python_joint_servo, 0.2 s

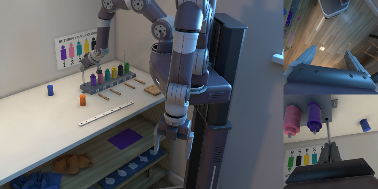R joints 38 49 36 87 16 -37 -4, 438 -533 937, 44 -56 -70, 78 62 -1, 11. L joints 60 7 38 123 0 13 -1, 182 403 1038, 0 -1 -100, -87 50 0, 94. Torso joints 850. Base. Camera 471 1184 1704, -19 -85 -48, -98 20 4
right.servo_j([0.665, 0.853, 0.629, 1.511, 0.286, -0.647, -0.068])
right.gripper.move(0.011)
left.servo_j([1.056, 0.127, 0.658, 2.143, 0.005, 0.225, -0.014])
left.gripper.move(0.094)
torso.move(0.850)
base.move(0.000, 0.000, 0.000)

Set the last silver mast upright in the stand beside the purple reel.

right.servo_j([0.661, 0.876, 0.639, 1.499, 0.283, -0.667, -0.058])
right.gripper.move(0.000)
